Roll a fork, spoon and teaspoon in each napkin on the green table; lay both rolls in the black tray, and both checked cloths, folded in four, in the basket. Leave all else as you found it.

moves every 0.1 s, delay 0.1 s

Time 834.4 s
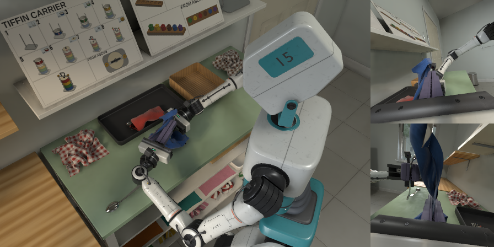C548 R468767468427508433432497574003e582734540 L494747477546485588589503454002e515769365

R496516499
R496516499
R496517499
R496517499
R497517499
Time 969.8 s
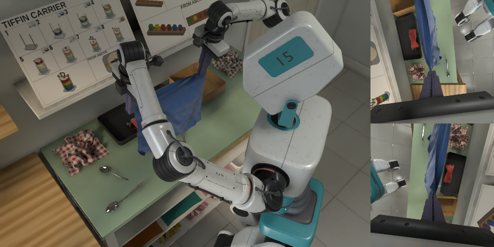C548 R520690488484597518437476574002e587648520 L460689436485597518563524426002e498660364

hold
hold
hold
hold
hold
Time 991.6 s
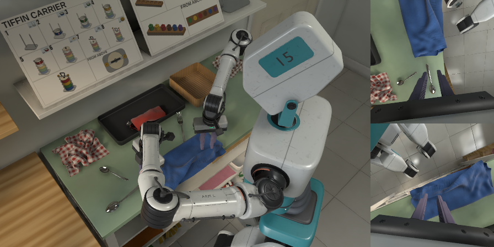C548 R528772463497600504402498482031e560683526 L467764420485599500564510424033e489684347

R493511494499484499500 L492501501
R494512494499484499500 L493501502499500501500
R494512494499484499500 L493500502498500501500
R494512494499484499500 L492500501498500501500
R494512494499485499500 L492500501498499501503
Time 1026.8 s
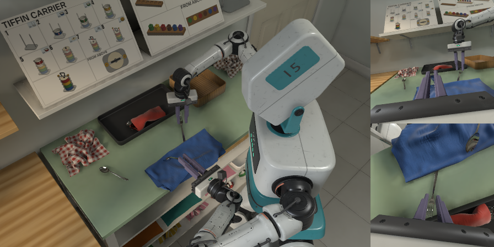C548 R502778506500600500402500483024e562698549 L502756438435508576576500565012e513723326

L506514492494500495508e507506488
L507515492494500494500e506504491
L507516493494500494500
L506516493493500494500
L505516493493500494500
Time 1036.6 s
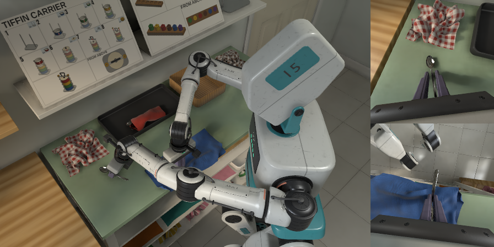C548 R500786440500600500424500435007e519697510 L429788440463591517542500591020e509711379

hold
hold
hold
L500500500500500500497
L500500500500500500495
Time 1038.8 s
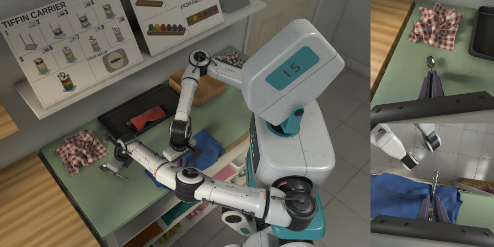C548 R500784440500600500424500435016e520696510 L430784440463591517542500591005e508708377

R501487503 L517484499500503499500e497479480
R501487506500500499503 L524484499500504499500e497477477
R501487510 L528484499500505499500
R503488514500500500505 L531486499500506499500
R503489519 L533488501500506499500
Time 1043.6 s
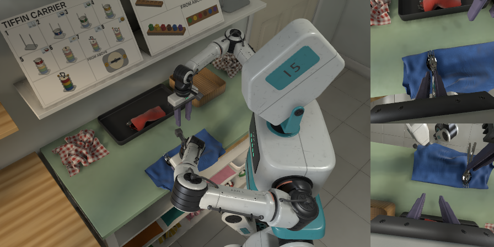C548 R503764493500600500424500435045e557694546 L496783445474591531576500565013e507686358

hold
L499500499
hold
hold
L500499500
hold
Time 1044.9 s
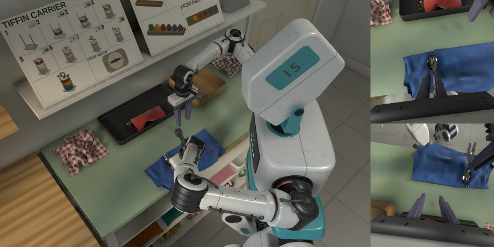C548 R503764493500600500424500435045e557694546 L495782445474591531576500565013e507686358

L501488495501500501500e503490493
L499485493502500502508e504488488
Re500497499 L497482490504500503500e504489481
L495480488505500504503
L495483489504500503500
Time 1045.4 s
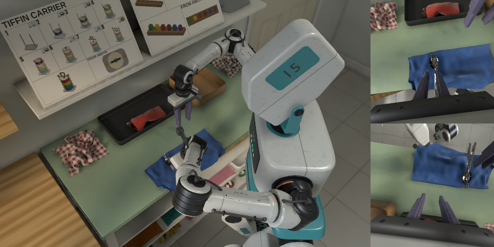C548 R503764493500600500424500435045e557694546 L495775442471589534576500565021e509680352

L496488493503500502500
L498494497
L500499499500500501500
hold
hold
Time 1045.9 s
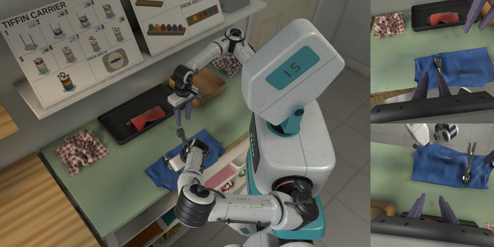C548 R503764493500600500424500435045e557693546 L494769438467586538576500565024e511678345

R498500497 L499500498502500501500
R495500494 L498501496504500503503
R491500490 L498502492507500506500
R488500486 L498502490510500509505
R484500483 L499502490512500510500
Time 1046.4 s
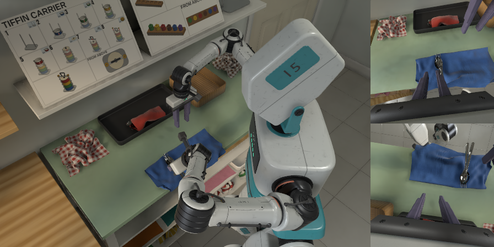C548 R501764490500600500424500435045e554693544 L493770436463582543576500565027e511681340

R482500480 L499502489513499510500
R482500479 L499502490514498507500
R482500480 L500503491515496504500
R481500480 L501504493515494500500
R481500480e480495481 L501504494515494497500
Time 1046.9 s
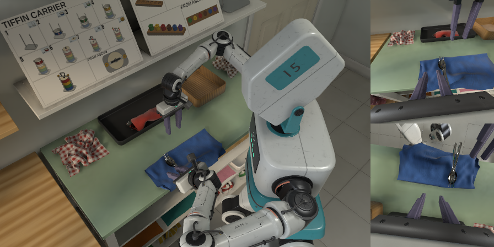C548 R492764480500600500424500435045e541691536 L493771431451563560574494567029e513700322

R482500479e481495480 L501504493515493496500
R483501479e482497480 L502505493515493496500
R485504479500500500500 L502505494515493495500
R486506479 L501505493516493495500
R487507477501500500500 L501505493516493495500
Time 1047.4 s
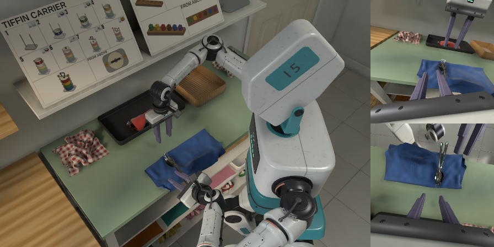C548 R482765468501600500424501435045e531689525 L494774427446549569563468571029e522719309

R488508477 L501505492515493495500
R489508477500500499500 L501505492515493496500
R489508477500500499500 L502505493515493496500
R489508477501500500500 L502505493515493495500
R489509477501500500500 L501505493515494494500
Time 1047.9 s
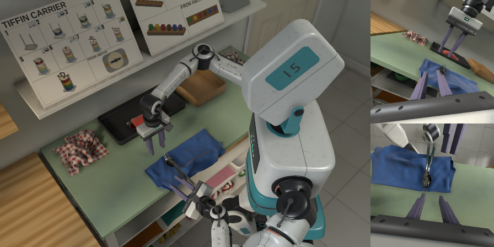C548 R475769456502600501424503435045e522691512 L495776423441533573549443566029e536735301

R489509479 L501506495515495493500e520516495
R491509481500500500500 L501507497515496492500e518515498
R493510485 L501507498515497492500e518515498
R495511488500500500500 L502508498515497491503e517515499
R497512492 L502507499515497491500e516514501
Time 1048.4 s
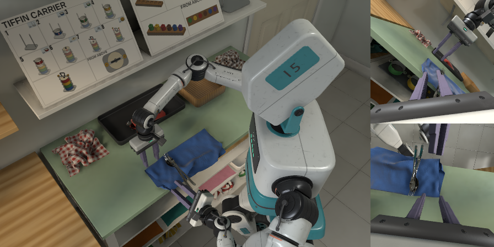C548 R470775445503600503424504435045e516695500 L495780420438521575534420550029e547744298

R499513495 L501507499515498491500e515513502
R500513497 L501508499515498491500e514513502
R500513498 L501508499515498491500e512512503
R499511498 L501507498515498491500e509510504
R499510498 L502507498515498491500
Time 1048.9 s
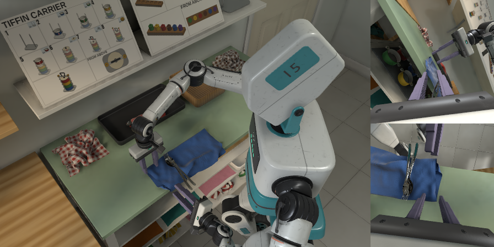C548 R469782442503600503424504435045e514699496 L496784420437510577517405526032e555751299

R500508499 L502507498514498491500
R501506500 L501506499513498492500
R500504500 L501505499510498494500
R500502500 L500503499506499496500
R500501500
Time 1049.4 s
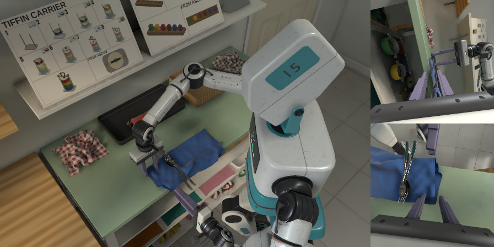C548 R469786441503600503424504435045e514701496 L497788419435501576502400502032e557755301

L500500500501500500500
hold
hold
L499500502
L498500504
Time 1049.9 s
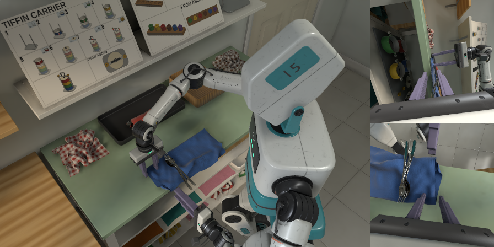C548 R469786441503600503424504435045e514701496 L497788418435500576500400500032e557755302

R500501500 L496500506
R500502500 L495500507500500500497
R500502500 L494500507
R500502500 L494500507
R500502500 L495500506
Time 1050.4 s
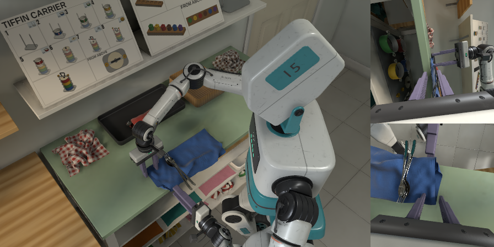C548 R469786441503600503424504435045e514701496 L495788422435500576500400499032e556757304

R500502500 L496500505
R501502500 L497500505
R501502500 L497500504
R500502501 L498501502
L499501501
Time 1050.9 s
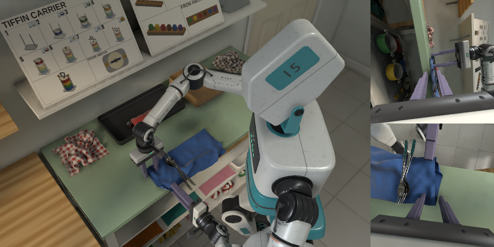C548 R469788441503600503424504435045e514702496 L492788425435499576500400499029e554759307

L499500501
hold
hold
hold
L501500500500500500489
hold
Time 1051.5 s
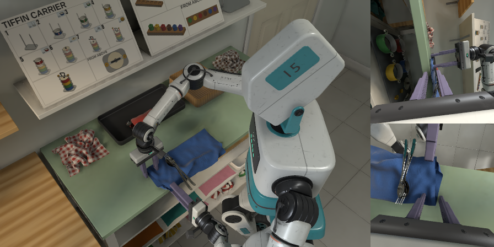C548 R469788442503600503424504435045e514702496 L492788425435500576500400500029e554759307

L500500500
hold
L500500500500500500492
hold
hold
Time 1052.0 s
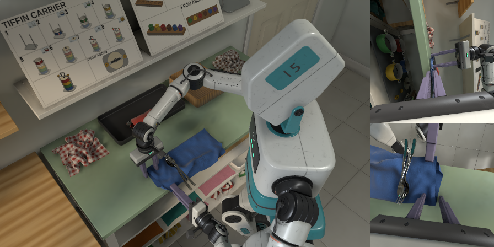C548 R469788442503600503424504435045e514702496 L492788425435500576500400500010e554759307

hold
L500499500500500500495
L500499500500500500495
hold
hold
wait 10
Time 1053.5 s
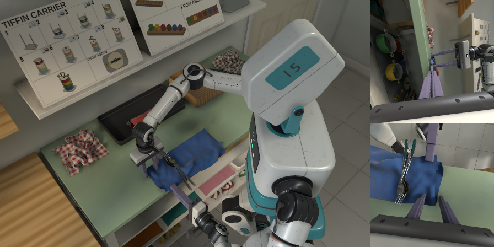C548 R469788442503600503424504435045e514702496 L492788425435500576500400500003e554759307

hold
hold
hold
hold
hold
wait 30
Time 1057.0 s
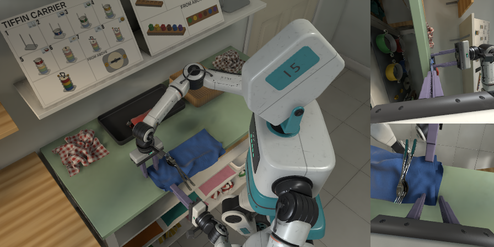C548 R469788442503600503424504435045e514702496 L492788425435500576500400500003e554759307

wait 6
R500501500
hold
R500501500
R500501500
hold
hold
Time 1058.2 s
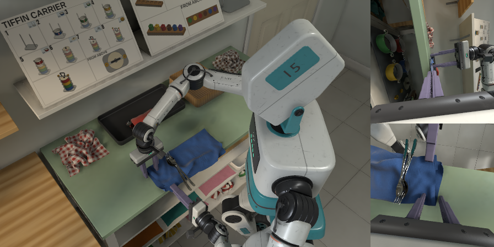C548 R469788442503600503424504435045e514702496 L492788425435500576500400500003e554759307

hold
hold
R500502500
hold
R500502500
hold
R500502500
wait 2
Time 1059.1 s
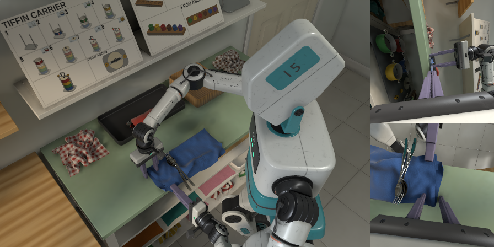C548 R469789442503600502424504435044e514702496 L492788425435500576500400500003e554759307

R501502500501500499495
R502503501
R502503501500500499491
R503503502
R504503503501500499496
R504503504
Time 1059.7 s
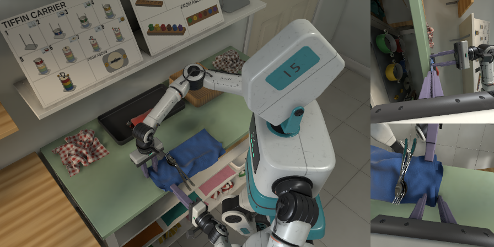C548 R469789442503600502424504435036e514702496 L492788425435500576500400500003e554759307

R504503504501500499494
R504504504
R504504503501500499496
R504504503
R504503503501500498496
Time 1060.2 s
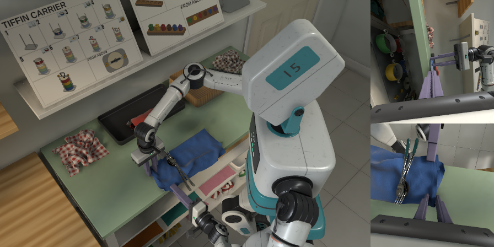C548 R470789442503600503424504435023e514702497 L492788425435500576500400500003e554759307

R504503504
R503503503501500499496
R504504504
R504504503501500499495
R504504503
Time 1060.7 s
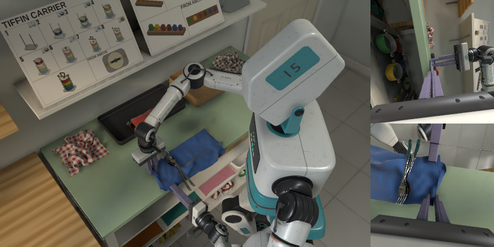C548 R471789443504600503424505435015e514702498 L492788425435500576500400500003e554759307

R503504503
hold
hold
R501504502500500499496
R501504502500500499509
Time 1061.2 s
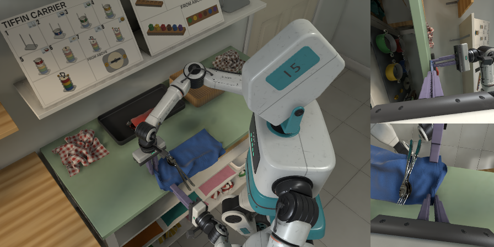C548 R472789444504600504424506435013e514702498 L492788425435500576500400500003e554759307

R500500500500500500500
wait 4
R500501500500500500494
hold
hold
R500502500
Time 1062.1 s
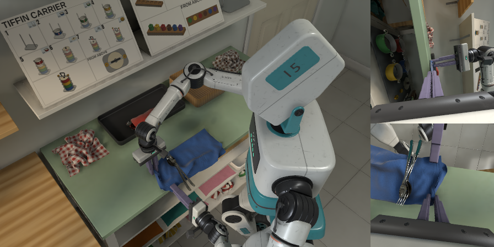C548 R472789444504600504424506435013e514702498 L492788425435500576500400500003e554759307

hold
hold
R500502501500500500495
R500503501500500500495
R500502501
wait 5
L500499500498500502500
R500500501 L500498500496500505500
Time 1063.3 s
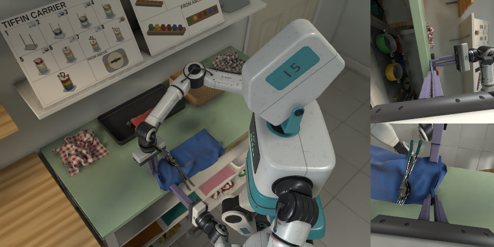C548 R472789443504600503424506435010e514702498 L492788425435500576501400500003e554759307

R500499501499500501500 L500497500493500508500
R500497501 L501496501491500510500
R500494501499500502500 L501495501490500511500
R501493500499500502500 L501494501490500512500
R501492500498500502500 L501494501490500513500
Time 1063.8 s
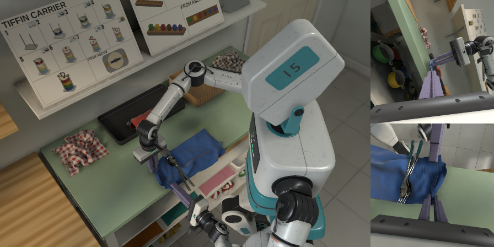C548 R472787444502600502424503435010e515701500 L492786426435500576518403515003e554759306

R500493501498500502500 L501494501489500513500
R501493501498500502500 L502494501489500512500
R502493501 L503495502490500512500
R502493501499500501500 L503495502490500513500
R502494502498500502500 L503495503490500513500
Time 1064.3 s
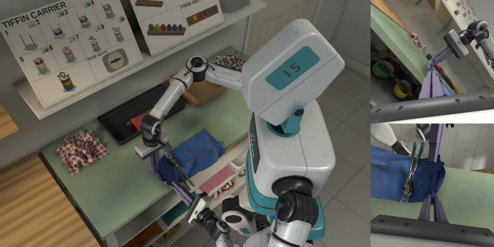C548 R473783444499600499424499435010e517699504 L494783426435499576540415534003e555759306

R502494502498500502500 L504495503489499512500
R502494502 L504494503489499512500
R502495501499500501500 L503495502490500512500e496497499
R501496501 L503496502491501511500
R501497501499500501500 L502496502492500509500
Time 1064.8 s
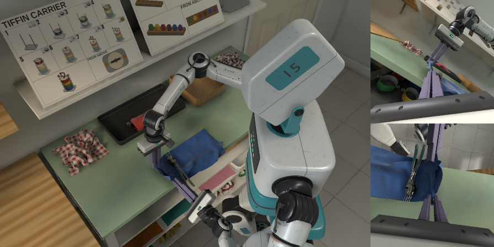C548 R474780445496600496424494435010e519697508 L495780428435499576558435549003e554759306

R501498501 L502497501495500506500
L501499501498500503500
hold
L500500500
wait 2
R501499501500500501500 L501500500498500502500
